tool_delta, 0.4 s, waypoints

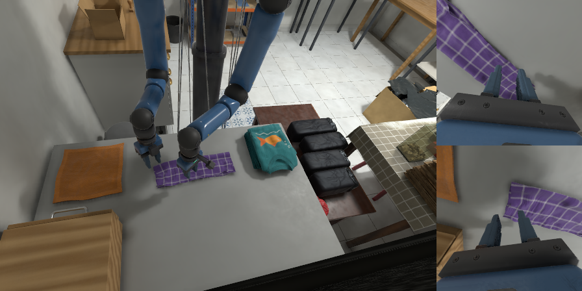R -193 795 474, 6 98 -17, 74 7 67, 36. L -35 790 433, 2 100 0, -63 1 -77, 31. Base. Camera 900, 8 81 59, 99 -10 0

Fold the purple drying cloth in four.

R515512495502494531500 L463542498500500526500 B500500500
